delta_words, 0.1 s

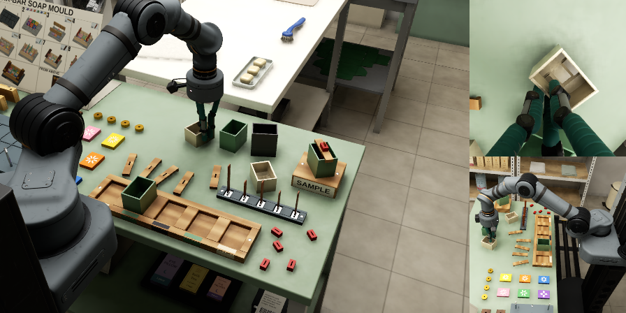R -62 815 1097, 0 100 0, -70 0 71, 9. Base. Camera 847, 2 63 77, 100 -3 0

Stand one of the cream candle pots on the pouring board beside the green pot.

R up 7 near 1 tipaway 0 close 9
